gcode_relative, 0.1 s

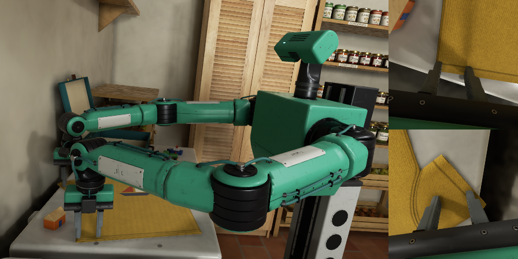R 789 -151 18, -1 -1 -100, 100 4 -1, 41. L 708 149 23, 0 0 -100, -100 -4 0, 37. Base. Camera 653 824 473, -26 -94 -24, -96 24 11

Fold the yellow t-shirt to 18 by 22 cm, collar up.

T1 G91 G1 X0.1 Y0.0 Z-1.5
T2 G91 G1 X-0.3 Y0.2 Z-1.5
